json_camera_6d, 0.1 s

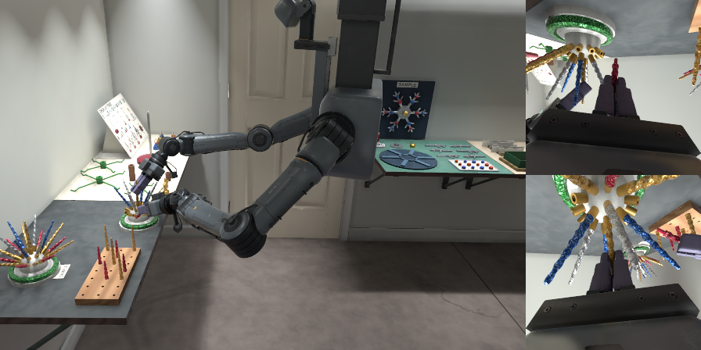R -476 58 1606, -57 81 -17, 65 32 -69, 9. L -421 122 1507, -79 17 59, -56 19 -81, 8. Base. Camera 1594, 3 -92 -39
{"right": {"position": [-0.476, 0.058, 1.606], "rotation": [0.500, 0.499, 0.708, 0.653, 0.319, -0.686], "gripper": 0.009}, "left": {"position": [-0.421, 0.122, 1.507], "rotation": [0.247, 0.967, 0.056, -0.559, 0.190, -0.807], "gripper": 0.008}, "base": [0.000, 0.000, 0.000]}

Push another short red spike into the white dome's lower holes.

{"right": {"position": [-0.475, 0.061, 1.605], "rotation": [0.503, 0.500, 0.705, 0.655, 0.311, -0.688], "gripper": 0.000}, "left": {"position": [-0.401, 0.121, 1.541], "rotation": [0.115, 0.983, 0.145, -0.602, 0.185, -0.777], "gripper": 0.000}, "base": [0.000, 0.000, 0.000]}
